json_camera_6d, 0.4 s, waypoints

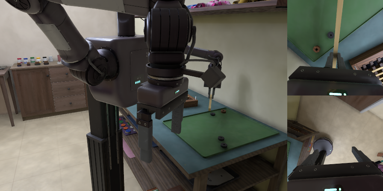R 38 89 403, 0 94 34, -57 28 -78, 110. L 475 9 1424, -1 95 32, -94 -11 31, 12. Base. Camera 608, 0 -94 -34
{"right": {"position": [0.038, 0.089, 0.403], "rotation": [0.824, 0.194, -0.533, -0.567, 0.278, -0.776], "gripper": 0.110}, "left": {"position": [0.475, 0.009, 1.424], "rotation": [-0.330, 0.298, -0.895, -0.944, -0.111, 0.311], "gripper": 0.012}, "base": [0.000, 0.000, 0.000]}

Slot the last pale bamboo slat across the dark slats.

{"right": {"position": [0.038, 0.089, 0.403], "rotation": [0.824, 0.193, -0.533, -0.567, 0.278, -0.776], "gripper": 0.110}, "left": {"position": [0.384, -0.014, 1.485], "rotation": [-0.781, 0.177, -0.598, -0.623, -0.265, 0.736], "gripper": 0.000}, "base": [0.000, 0.000, 0.000]}
